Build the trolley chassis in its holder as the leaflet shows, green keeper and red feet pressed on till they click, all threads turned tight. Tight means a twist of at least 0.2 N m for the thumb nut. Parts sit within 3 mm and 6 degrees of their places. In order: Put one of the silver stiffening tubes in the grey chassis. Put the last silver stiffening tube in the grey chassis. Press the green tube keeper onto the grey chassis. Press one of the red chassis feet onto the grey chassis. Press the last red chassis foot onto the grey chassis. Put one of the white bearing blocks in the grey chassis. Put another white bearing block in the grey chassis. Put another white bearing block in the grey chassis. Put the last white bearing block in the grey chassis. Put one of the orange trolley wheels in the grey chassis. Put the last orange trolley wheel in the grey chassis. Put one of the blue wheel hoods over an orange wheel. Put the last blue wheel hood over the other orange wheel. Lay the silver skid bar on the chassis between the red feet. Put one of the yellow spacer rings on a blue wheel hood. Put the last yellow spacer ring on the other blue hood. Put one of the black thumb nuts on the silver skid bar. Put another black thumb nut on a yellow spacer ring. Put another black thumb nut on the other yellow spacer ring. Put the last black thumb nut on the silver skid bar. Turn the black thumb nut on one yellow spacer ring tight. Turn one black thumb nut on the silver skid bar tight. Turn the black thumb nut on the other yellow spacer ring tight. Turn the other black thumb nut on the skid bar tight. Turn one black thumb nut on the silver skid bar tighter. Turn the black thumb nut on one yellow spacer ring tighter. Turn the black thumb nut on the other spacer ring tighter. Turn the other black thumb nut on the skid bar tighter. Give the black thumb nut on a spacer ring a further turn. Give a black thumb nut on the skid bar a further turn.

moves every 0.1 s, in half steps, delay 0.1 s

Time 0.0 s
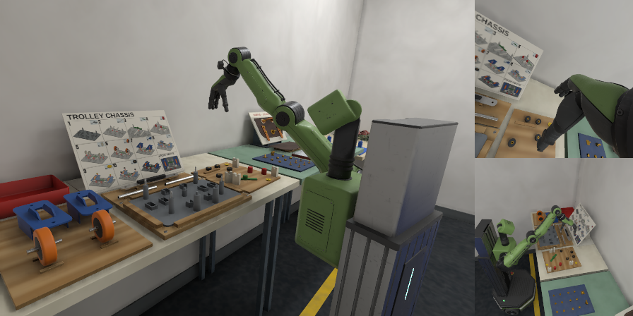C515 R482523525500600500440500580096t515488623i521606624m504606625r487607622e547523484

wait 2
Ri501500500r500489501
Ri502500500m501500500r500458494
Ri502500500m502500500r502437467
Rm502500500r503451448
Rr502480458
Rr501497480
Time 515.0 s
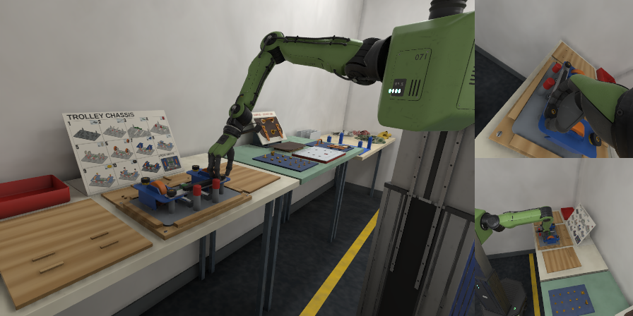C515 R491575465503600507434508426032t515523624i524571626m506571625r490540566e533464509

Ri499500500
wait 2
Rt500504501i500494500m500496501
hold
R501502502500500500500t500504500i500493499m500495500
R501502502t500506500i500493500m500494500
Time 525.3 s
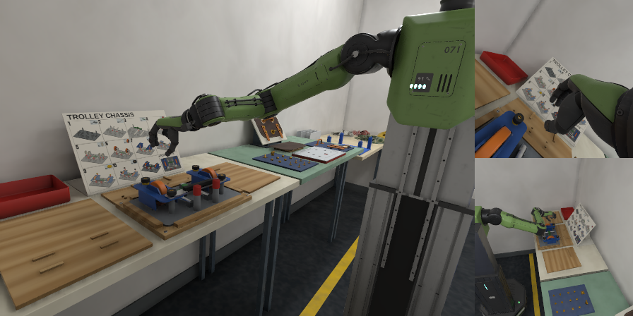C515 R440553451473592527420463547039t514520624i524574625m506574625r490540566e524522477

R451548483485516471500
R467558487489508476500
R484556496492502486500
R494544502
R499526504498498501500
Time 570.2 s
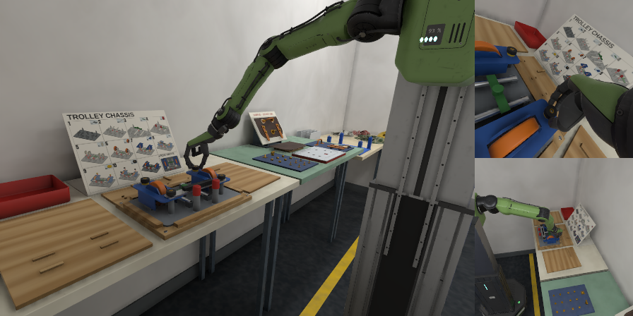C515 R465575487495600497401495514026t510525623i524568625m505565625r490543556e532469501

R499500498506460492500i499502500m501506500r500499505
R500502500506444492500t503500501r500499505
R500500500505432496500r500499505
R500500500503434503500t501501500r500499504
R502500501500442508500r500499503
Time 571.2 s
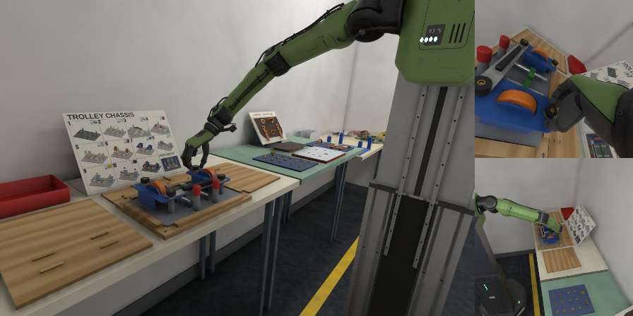C515 R465575487492600501420494441033t515523624i523570625m506571625r490540566e536475502

hold
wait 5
Rt500505500i500495500m500495500
hold
Rt500505500i500495500m500495500
Rt500505500i500495500m500495500
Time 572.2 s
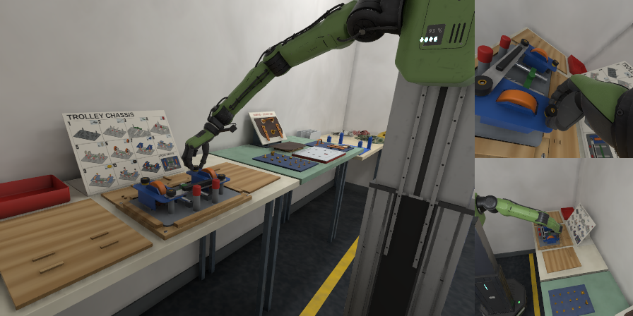C515 R465575487492600501420494441024t515527624i524566626m506566625r490540566e536475502

Rt500505500i500500499m500495500
Rt500501500i500498500m500499500
Rt501513496i499493498m500495497r500500499
Rt502522492i498487496m500490495r500500497
R502500499500502500500t502522492
R500498500499508498500t502522492i498487496m499489496r500500497
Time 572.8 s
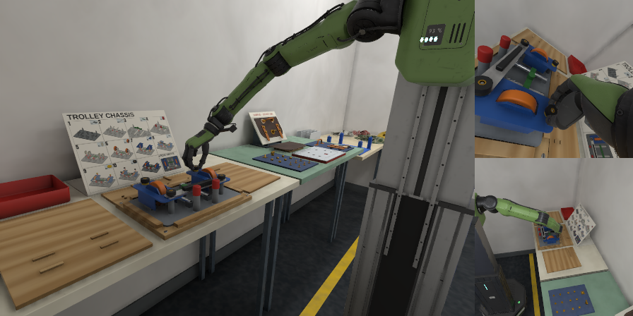C515 R465575487492600501419494441019t515530624i524564625m506564625r490540563e536475502

R499498498499514496500r500500497
R499498498500516494500r500500497
R498498501500518494500r500500497
R498498501500518494500
R498498501501520496500t505523492i498487496m500489496r500501497
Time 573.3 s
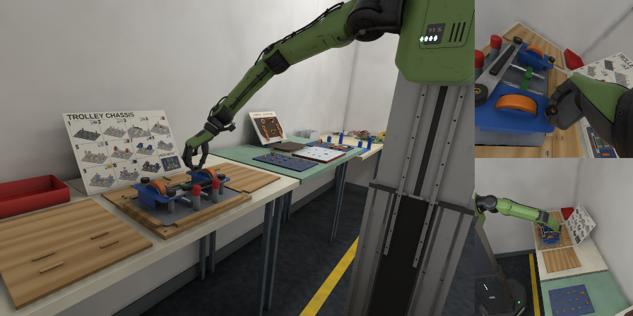C515 R465575487497600501412498453018t513531624i524563625m505563625r490540559e534473502

R498498501499520496500t506527490i497486496m500488495
R500498500499520498500t508530488i497485495m500487494
R500498500501520498500t509531487m500486494r500501499
R500498500499520498500i497485494
R498498501499520498500t511531487r500501499
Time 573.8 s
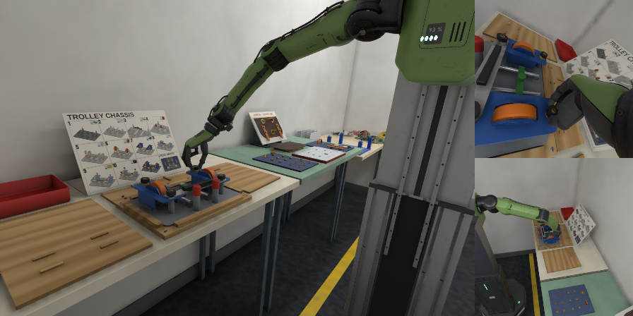C515 R465575487500600501405500469017t510531624i524562625m506563625r490542557e533470502

R500498500499520498500
R500500500500520500500
R500498500500520500500t514531486i497485494r500501500
R500498500500520500500
R500498500498520501500
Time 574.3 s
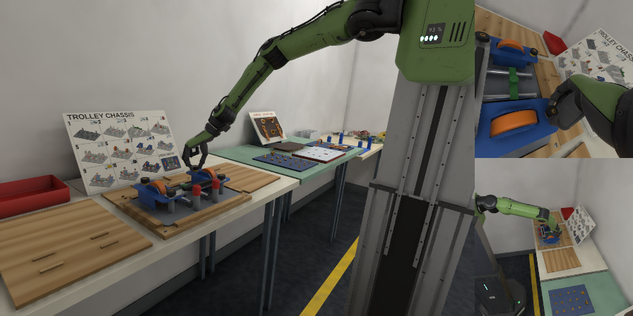C515 R465575487500600500401500487016t509531623i525562625m506563625r490543556e532469501

R500498500499520502500t516531487
R502498499499520504500
R502498499499520504500t518531486i496485494
R502496499497520503500
R502496499497518503500t519532486m499486493
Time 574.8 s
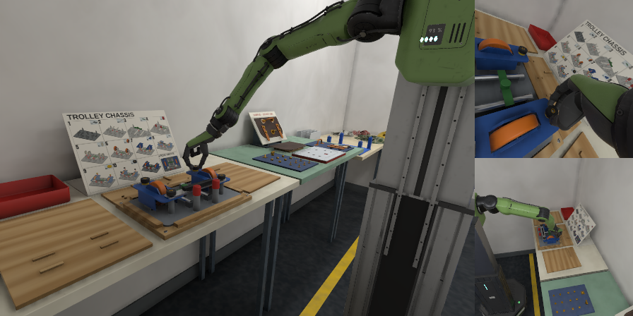C515 R465575487497600499400497505015t508532623i525561625m506563625r490543556e532469501

R501498498497516505500
R501496498497512505500t521532486
R501496496499508502500
Rt522531486i496483494m500488495
Ri496481493
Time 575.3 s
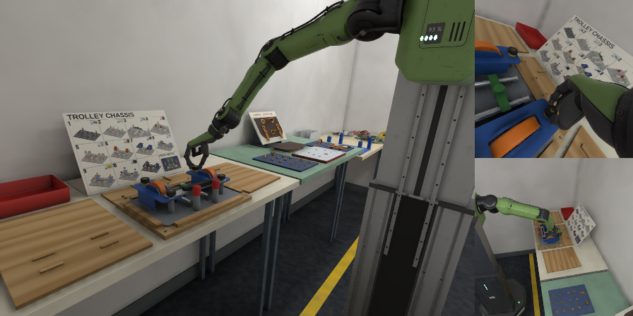C515 R465575488494600497401494515014t509533623i525563625m505560624r490543556e534470502

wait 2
Rt512516495i497490497m501495498
Rt499500500i499500500m500501500
Rt500499500i499502500m500502500
Rt501498500i500503500m499503500
Rt502497500i500504500m500504500
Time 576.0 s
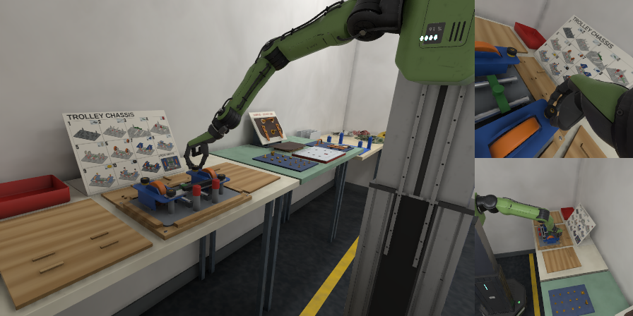C515 R465575487493600497401494516019t507530623i525565625m504563624r490543556e534470502

Rt504492500i500507500m500509500r500499502
R501500498t507489501i499507500m501513501r500498506
Rt507491501m502509501r500497507
Rt504497501i499502500m502503501r500498506
Rr500499504
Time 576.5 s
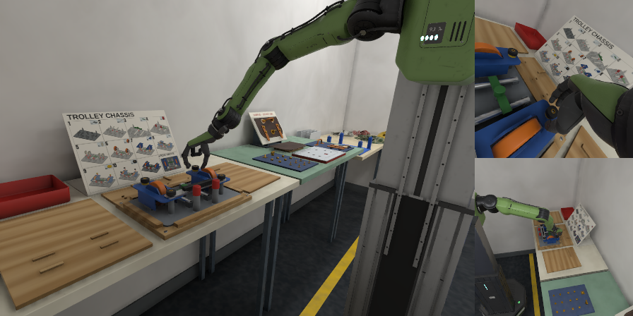C515 R465575487494600497401494516039t514519624i524573625m506574625r490540564e533470502

R500492500504502499500e481480491
R499480498510506499500m500499500e458456477
R500476494513510502500r500500501e452454470
R503478495513516509500e461464472
R505478496512518513500e471476477
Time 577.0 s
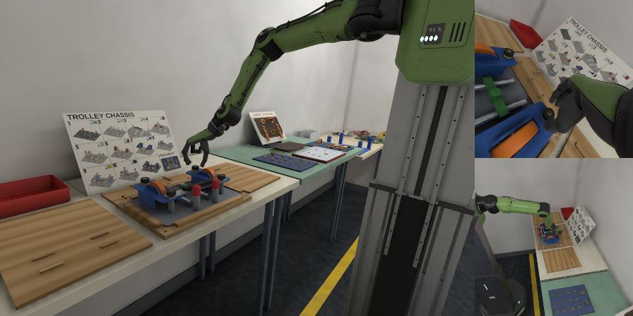C515 R465571487491599506403490523038t515520625i524573625m506573625r490540566e525462497

R504480499508516514500e480486483
R502488501505510509500
R502496501
hold
hold
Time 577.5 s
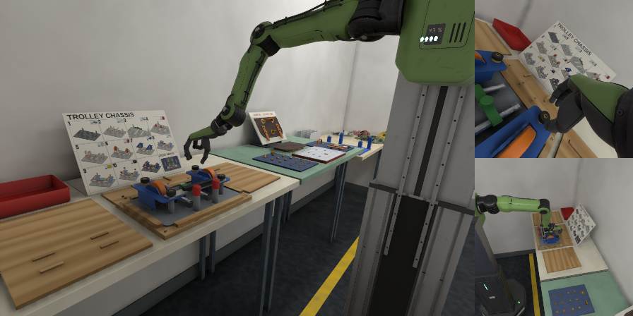C515 R465568487485598512406482530038t515520625i524573625m506573625r490540566e523460495

R502498499
R502490499e499492498
R500482500e497482497
R499482498e498482499
R500490500e500490500
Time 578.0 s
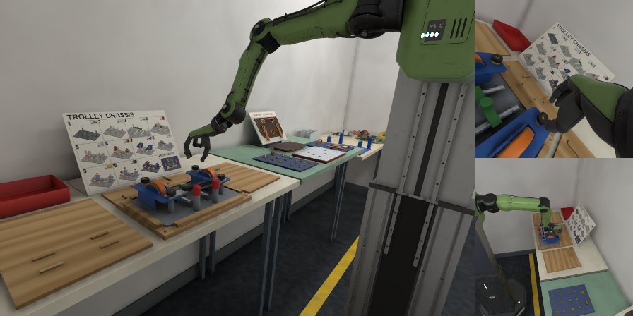C515 R465565487485598511406482530038t515520625i524573625m506573625r490540566e522457494

Re500498500
R500500500
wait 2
B500500504
B500500516
B500500532
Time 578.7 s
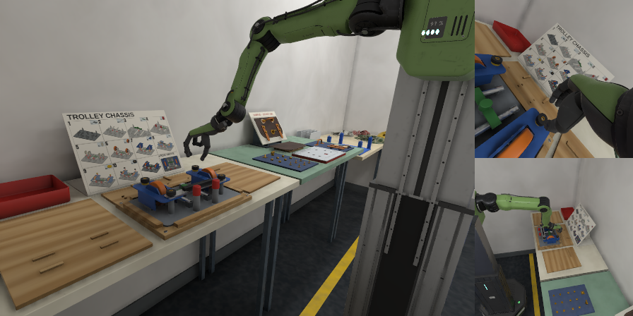C515 R464565485485598511406482529038t515520625i524573625m506573625r490540566e521457493

R499498496 B500500547
B500500558
R501500496 B500500566
R502500498 B500500568
B500500565
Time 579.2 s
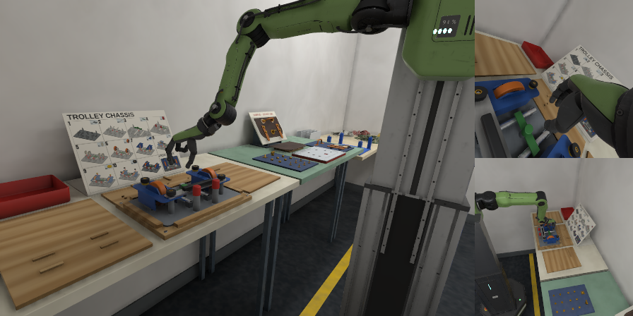C515 R454565451483598508402482509038t515520625i524573625m506573625r490540566e507456467

B500500558
B500500548
B500500534
R500500502 B500500517
hold
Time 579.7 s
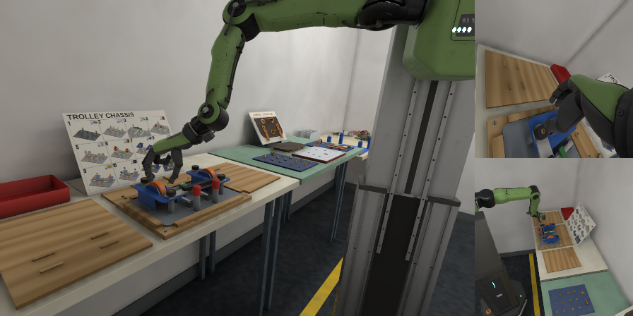C515 R451564419482598505402482491038t515520625i524573625m506573625r490540566e500456448

R502500504
hold
R500500500
hold
hold
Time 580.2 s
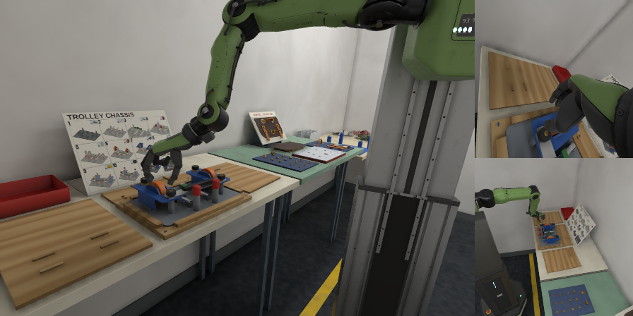C515 R451565420482598505402482491038t515520625i524573625m506573625r490540566e501457449

R487500490505486494500t500499500i500501500m500501500
R472502481507470489500
R468504480508460483500
R474502485506454481500
R483500490504452480500
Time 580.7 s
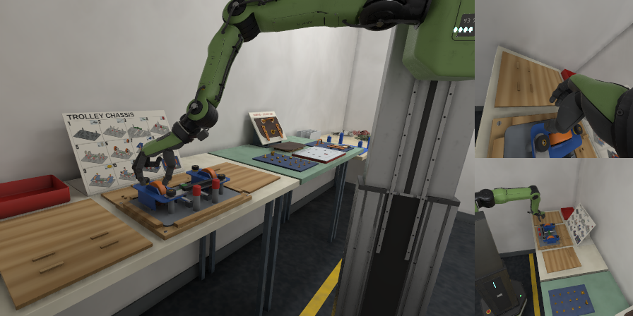C515 R445565416492599507407495463040t514519625i524574626m506574625r490540566e501457448

R494498499502452480500
R505496507500450480500
R517496514498450482500
R528498523496450483500
R537500530492450485500
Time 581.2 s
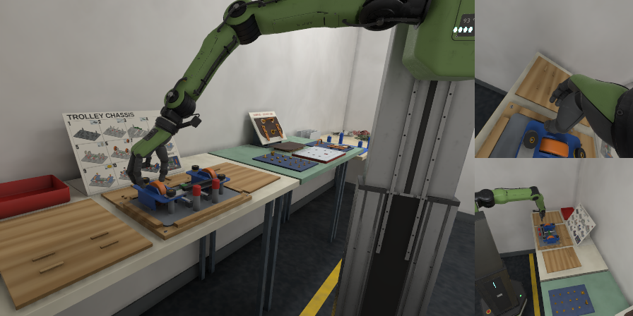C515 R448565419507600507435509425040t514519625i524574626m506574625r490540566e502459452

R544504535489456489500
R545508533487464492500
R530520520492486501500
R511528505497506508500
R502520498499508506500
